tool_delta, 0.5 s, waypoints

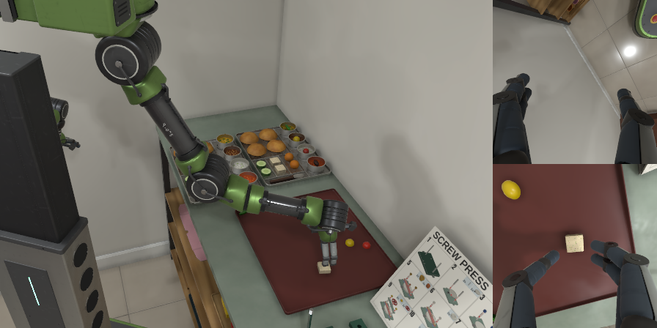R 272 1077 1005, 11 99 0, 7 0 -100, 47, tips 0 -32 146, 12 31 147, -12 32 147. L -657 1075 1459, 3 93 37, -35 36 -87, 126, tips 0 75 145, 12 -74 147, -12 -74 147. Base. Camera 2002, 2 59 80, 100 -3 0

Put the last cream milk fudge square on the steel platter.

R495500550501499500501t500500500i500500500m500500500 L500500500500500500500 B500500500
